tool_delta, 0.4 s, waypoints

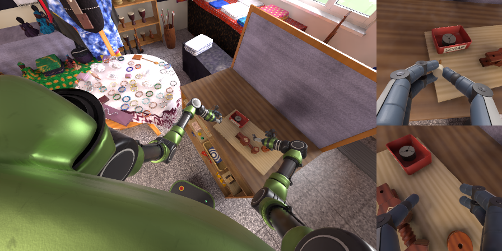R 486 803 378, 0 67 74, 99 -11 10, 67, tips 0 -43 146, 12 42 146, -12 41 146. L 223 786 510, 74 61 30, 38 0 -92, 4, tips 0 12 143, 12 -9 146, -12 -9 146. Base. Camera 890, 0 87 49, 100 0 0

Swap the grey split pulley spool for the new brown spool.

R442537454510515480501t500500500i500500500m500500500 L500500500500500500496t500475487i500525486m500522488 B500500500
